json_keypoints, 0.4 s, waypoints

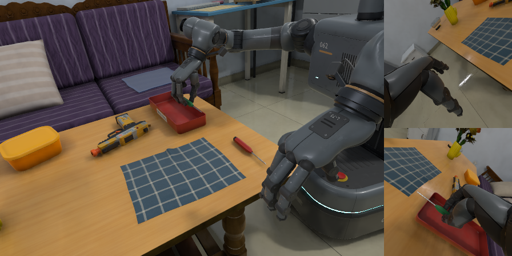R 589 -122 535, 3 1 -100, 96 28 3, 12, tips 16 33 123, 25 61 124, 6 60 125, -13 42 57. L 510 377 566, 0 1 -100, -100 -6 0, 96, tips 17 13 122, 29 -106 123, 6 -107 125, -18 -107 121. Base. Camera 720 625 862, -15 -85 -50, -96 24 -11
{"right": {"points": [586.2, -123.4, 655.2, 574.3, -126.8, 534.8, 604.5, -117.8, 535.7], "thumb": [16.4, 32.6, 123.3], "index": [24.8, 61.1, 124.2], "middle": [5.6, 60.2, 124.7], "ring": [-13.5, 42.1, 56.7]}, "left": {"points": [510.1, 376.1, 686.3, 452.1, 373.2, 566.4, 567.9, 380.3, 566.3], "thumb": [17.0, 13.2, 121.8], "index": [29.1, -106.0, 123.5], "middle": [5.6, -106.7, 124.9], "ring": [-18.0, -107.0, 121.0]}, "base": [0.0, 0.0, 0.000]}

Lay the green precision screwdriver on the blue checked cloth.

{"right": {"points": [639.3, 11.4, 655.8, 632.1, 10.1, 535.6, 651.6, 14.6, 536.1], "thumb": [17.5, 44.0, 119.9], "index": [24.8, 55.4, 122.5], "middle": [5.6, 53.2, 121.7], "ring": [-13.3, 41.4, 57.4]}, "left": {"points": [510.7, 375.5, 686.2, 452.7, 372.5, 566.2, 568.5, 379.5, 566.1], "thumb": [16.8, 12.6, 122.0], "index": [29.1, -105.9, 123.5], "middle": [5.6, -106.2, 125.1]}}
